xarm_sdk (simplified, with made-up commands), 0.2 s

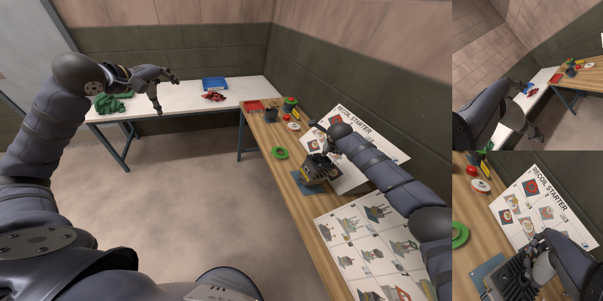R 706 -292 1031, 0 0 -100, 79 -61 0, 2, tips 17 34 107, 20 56 109, 6 45 63, -10 43 56, -22 42 51. L 518 330 1326, 47 -5 -88, -88 8 -47, 96, tips 15 13 123, 24 -106 124, 6 -106 126, -10 -40 66, -22 -39 60. Base. Camera 127 22 1555, 66 19 -72, 27 -96 0
right.set_servo_cartesian([705.7, -291.7, 1030.7, 179.9, 0.2, 52.3])
right.set_gripper_position(14)
right.move_thumb(16.8, 34.0, 106.7)
right.move_index(19.5, 56.0, 108.8)
right.move_middle(6.3, 45.1, 62.7)
right.move_ring(-10.2, 42.7, 55.6)
right.move_little(-21.9, 42.2, 50.8)
left.set_servo_cartesian([517.8, 329.8, 1325.6, -152.1, -0.2, -95.1])
left.set_gripper_position(850)
left.move_thumb(14.8, 12.7, 122.8)
left.move_index(23.9, -106.0, 124.2)
left.move_middle(6.4, -105.9, 125.7)
left.move_ring(-9.8, -40.2, 66.0)
left.move_little(-21.5, -39.0, 59.5)
base.move(0.0, 0.0, 0.0)

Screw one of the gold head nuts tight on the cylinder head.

right.set_servo_cartesian([706.1, -291.8, 1030.5, 180.0, 0.2, 52.2])
right.set_gripper_position(61)
right.move_thumb(16.9, 30.0, 106.7)
right.move_index(18.5, 60.5, 108.8)
right.move_middle(6.4, 44.4, 63.2)
right.move_ring(-10.5, 42.2, 56.1)
right.move_little(-21.3, 41.7, 51.2)
left.set_servo_cartesian([518.1, 329.7, 1325.5, -152.1, -0.2, -95.1])
left.move_thumb(14.8, 12.8, 123.1)
left.move_index(23.8, -106.3, 124.2)
left.move_middle(6.4, -105.7, 125.6)
left.move_ring(-9.8, -40.3, 65.4)
left.move_little(-20.6, -39.1, 59.1)
